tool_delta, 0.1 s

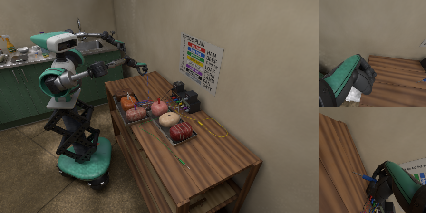R -126 718 1508, 47 87 -14, 61 -21 76, 1, tips 18 35 106, 19 56 107, 7 45 63, -10 43 56, -22 42 51. L -329 604 1742, 44 81 -38, -61 -4 -79, 0, tips 21 -44 80, 17 -47 124, 6 -43 74, -10 -40 66, -22 -38 60. Base. Camera 905, 0 57 82, 100 0 0

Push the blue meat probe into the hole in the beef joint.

R488508482494485489499t501510494i502490494m500500500r500500500l500500500 L500500500t500500500i500499501m500500500r500500500l500500500
